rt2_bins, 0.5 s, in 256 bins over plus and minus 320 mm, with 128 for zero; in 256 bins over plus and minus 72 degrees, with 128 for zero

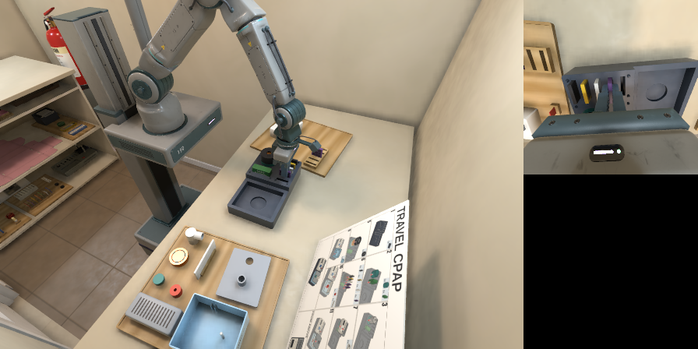R 546 4 78, -1 0 -100, 2 -100 0, 6. Base. Camera 749 -572 679, -32 63 -71, 90 43 -2

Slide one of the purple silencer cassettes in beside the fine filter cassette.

0 128 128 126 128 128 128 247 128 128 128
